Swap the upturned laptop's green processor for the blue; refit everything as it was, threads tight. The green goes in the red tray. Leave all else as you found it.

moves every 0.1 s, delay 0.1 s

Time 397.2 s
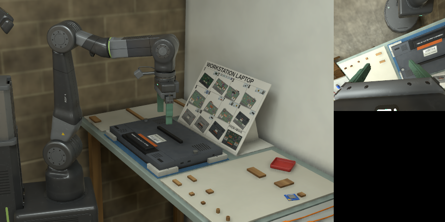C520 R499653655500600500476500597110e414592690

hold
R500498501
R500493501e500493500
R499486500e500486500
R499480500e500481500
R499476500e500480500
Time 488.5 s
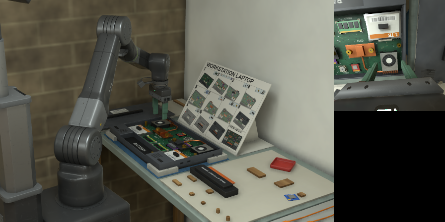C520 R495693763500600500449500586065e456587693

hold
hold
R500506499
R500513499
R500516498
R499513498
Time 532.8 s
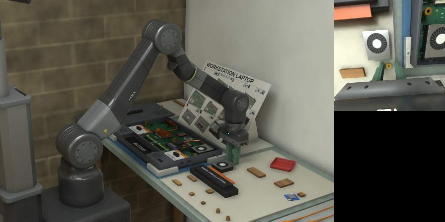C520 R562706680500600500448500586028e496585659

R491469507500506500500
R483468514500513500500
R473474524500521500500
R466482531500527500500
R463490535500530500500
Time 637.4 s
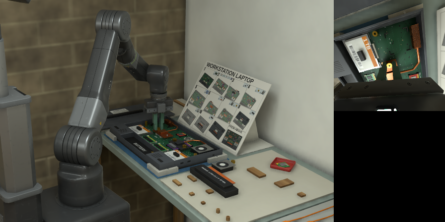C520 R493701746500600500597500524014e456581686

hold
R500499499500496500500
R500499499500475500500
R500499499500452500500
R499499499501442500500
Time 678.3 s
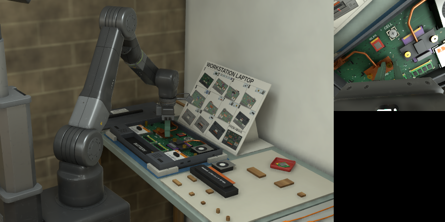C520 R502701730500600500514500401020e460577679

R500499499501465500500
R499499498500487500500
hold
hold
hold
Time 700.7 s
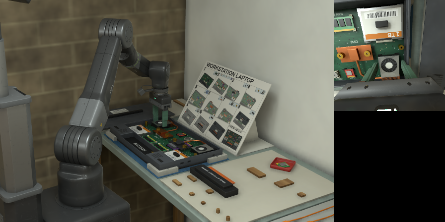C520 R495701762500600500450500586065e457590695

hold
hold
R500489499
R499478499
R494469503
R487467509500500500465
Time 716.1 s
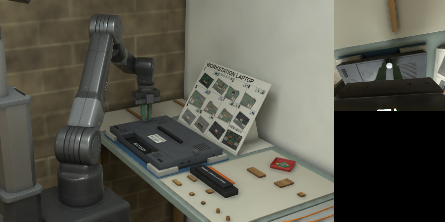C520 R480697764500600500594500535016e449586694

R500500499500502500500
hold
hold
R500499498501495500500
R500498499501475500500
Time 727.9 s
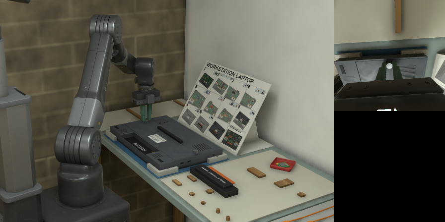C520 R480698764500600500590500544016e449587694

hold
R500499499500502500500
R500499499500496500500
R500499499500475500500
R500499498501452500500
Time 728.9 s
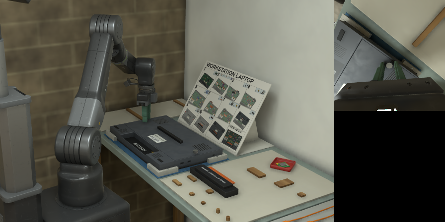C520 R480698764500600500518500598026e449586694

R500499499500440500500
R500499499500440500500
R500499499500440500500
R500499498500440500500
R500499498500440500500
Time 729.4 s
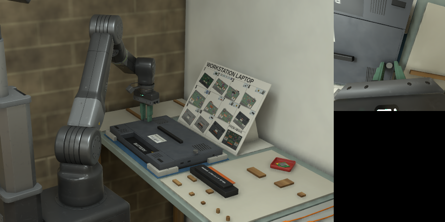C520 R480698764500600500419500559026e449587694

R500499499501440500500
R499499499501440500500
R499499498500440500500
R500499499500440499500
R500499499500440499500
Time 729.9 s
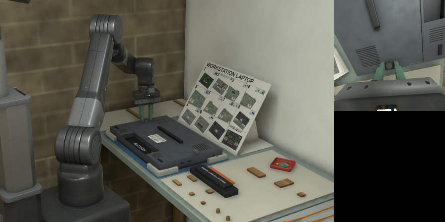C520 R480698764500600500407500463026e449586694

R500499499500440500500
R500499499500440500500
R500499498500441500500
R499499498500441500500
R500499499500440500500
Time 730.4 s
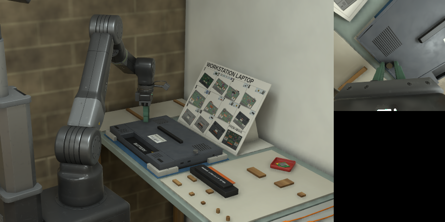C520 R480698764500600500503500400026e449587694

R500499499501440500500
R500499499501444500473
R500499498500465500500
R500499499500487500500
hold
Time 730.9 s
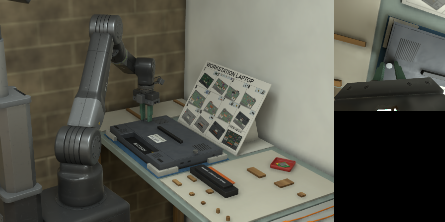C520 R480698764500600500579500438026e449587694

hold
hold
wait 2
R500499499500525500500
R500499499500550500500
R500499499500559500500
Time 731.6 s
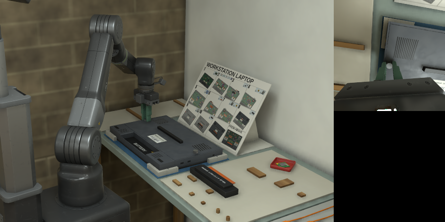C520 R480698764500600500561500421016e449587694

R500499499500560500500
R500499499500560500500
R500499499500560500500
R500499499500560500500
R500499499500560500500
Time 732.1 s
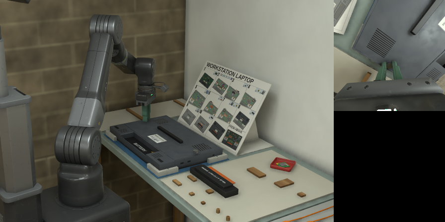C520 R480698764500600500456500410016e449587694

R500499499500560500500
R500499499500560500500
R500499499500560500500
R500499499500560500500
R500499499500560500500
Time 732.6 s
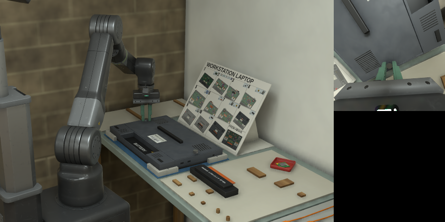C520 R480698764500600500400500501016e449587694

R500499499500560500500
R500499499500560500500
R500499499500560500500
R500499499500560500500
R500499499500560500500
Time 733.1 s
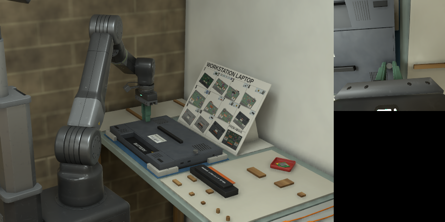C520 R480698764500600500457500590016e449587694

R500499499500560500500
R500499499500560500500
R500499499500560500500
R500499499500560500500
R500499499500560500500
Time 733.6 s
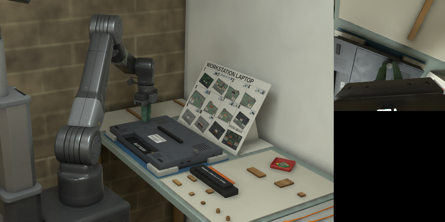C520 R480698764500600500563500578016e449587694

R500499499500555500510
R500499498500535500500
hold
R500499498500502500500
R500499499500496500500
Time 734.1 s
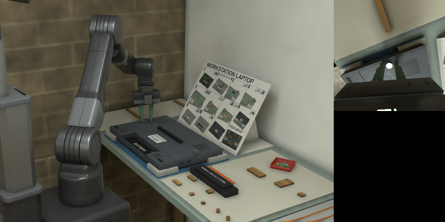C520 R480698764500600500597500524026e449587694

R500499499500475500500
R500499499500452500500
R500499498500442500500
R500499499500441500500
R500499499500440500500
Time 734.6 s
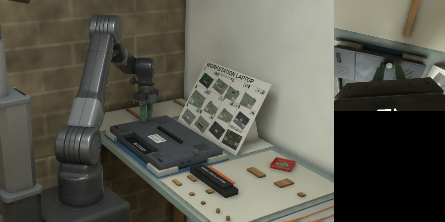C520 R480698764500600500559500581026e449587694

R499499499500440500500
R499499498500440500500
R500499498500440500500
R500499499500440500500
R500499499500440500500
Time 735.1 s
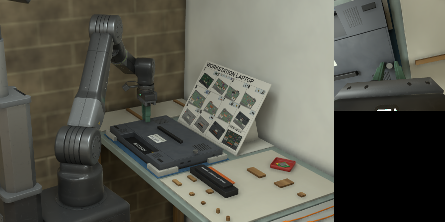C520 R480698764500600500453500588026e448587694

R500499499500440500500
R500499499500440500500
R500499499500440500500
R500499498500440500500
R500499498500440500500
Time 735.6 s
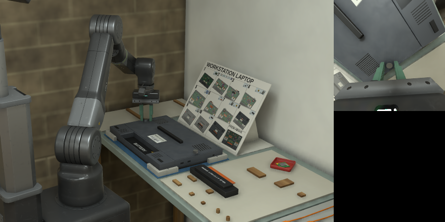C520 R480698764500600500400500507026e449587694

R500499499500440500500
R500499499500440500500
R500499499500440500500
R500499498500440500500
R499499498500441500500
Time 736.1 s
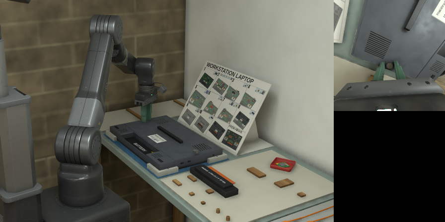C520 R480698764500600500460500408026e449587694

R499499499501441500500
R500498499501440500500
R500499499500440500500
R500499499500444500473
R500499499500465500500
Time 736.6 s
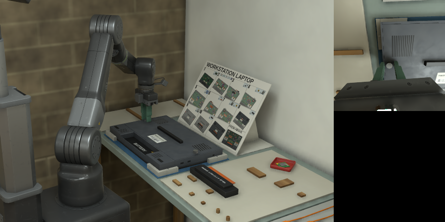C520 R480698764500600500564500423026e449587694

R500499498501487500500
hold
hold
hold
R500499498500525500500
R500499498500550500500
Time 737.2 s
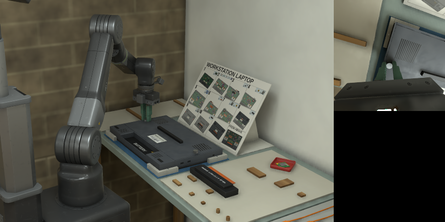C520 R480698764500600500579500439016e449586694

R500499498500559500500
R500499499500560500500
R500499499500560500500
R499499499500560500500
R499499499500560500500
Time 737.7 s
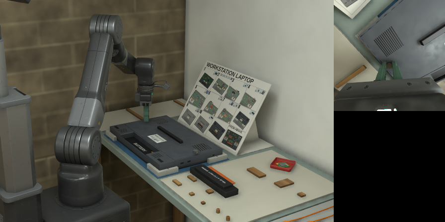C520 R480698764500600500488500401016e449587694

R500499499500560501500
R500499499500560501500
R500499499500560500500
R500498499500560500500
R500498499500560500500
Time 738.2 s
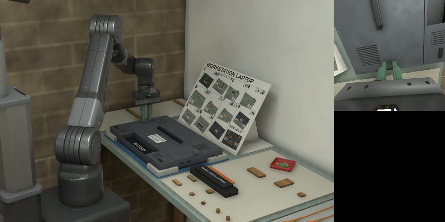C520 R480698764500600500405500468016e449587694

R500498499500560500500
R500498499500560500500
R500497499500560500500
R500497499500560500500
R500497499500560500500
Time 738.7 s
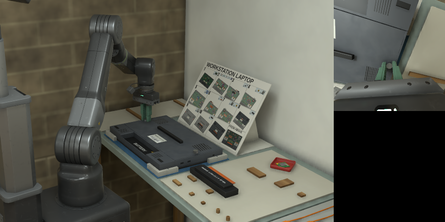C520 R480698764500600500430500571016e449587694

R500497499500560500500
R501497499500560500500
R501497499500560500500
R501497499500561499500
R500497499500561499500
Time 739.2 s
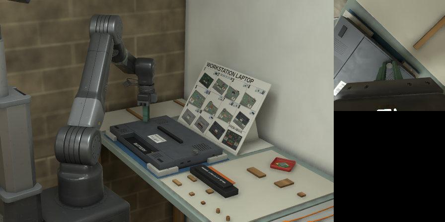C520 R480698764499600500532500595017e449587694

R499498499501561500500
R499498499501557500500
R500498499500536500500
R500498499500514500500
hold
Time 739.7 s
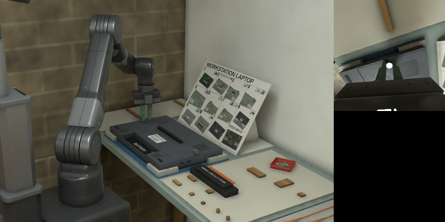C520 R480698764500600500596500527016e449587694

hold
R500498499500500500510
hold
hold
hold
hold
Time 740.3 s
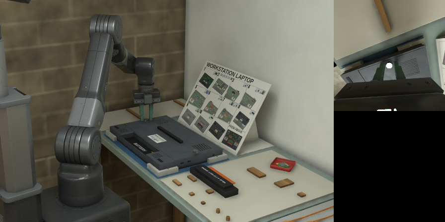C520 R480697764500600500597500525026e449586694

hold
R500489497500498500500
R502478494500494500500
R508475485501479500500
R514481476500463500500
R517487470500453500500
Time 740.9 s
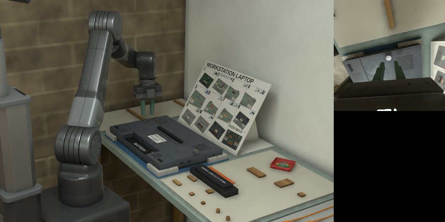C520 R483690760500600500589500545026e449583689

R518492468500449500500
R518495468500448500500
R518497468500447500500
R518498468500447499500
R518499467500447499500
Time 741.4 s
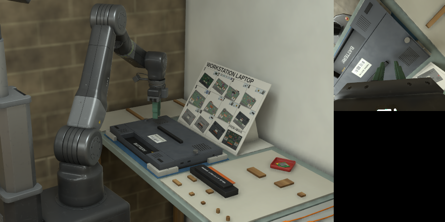C520 R492687743500600500514500599026e452575679

R518499467500448500500
R518499467499448500500
R519499467500447499500
R518499467500447499500
R518499468499447500500
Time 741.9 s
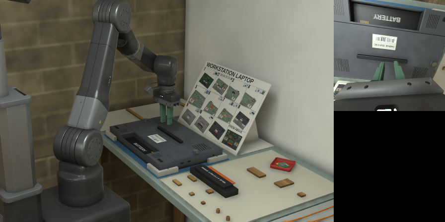C520 R501687728500600501433500574026e456571670

R518499468499447500500
R518500468500448500500
R518499468500448499500
R518499468500447499500
R518499467500447500500
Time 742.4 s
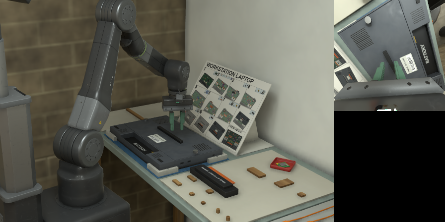C520 R512687709500600500403500475026e460568662

R518499468500448500500
R518500468500448499500
R518501468500447499500
R518501468500448499500
R515501472500454499500
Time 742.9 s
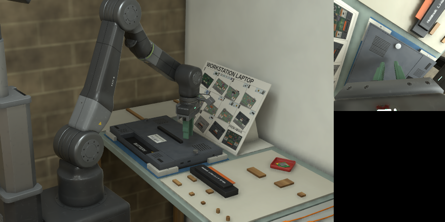C520 R522687692500600501466500406026e464566655

R513502477499461499500
R509503483499471500500
R506503488500481500500
R503503493500489500500
R501504495500493500500
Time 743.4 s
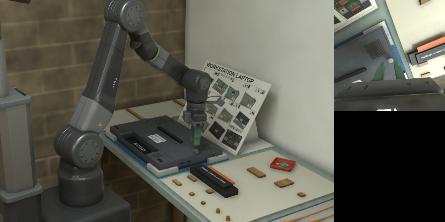C520 R528689682500600500522500402026e468566651

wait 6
R499500500
hold
hold
hold
R499507499
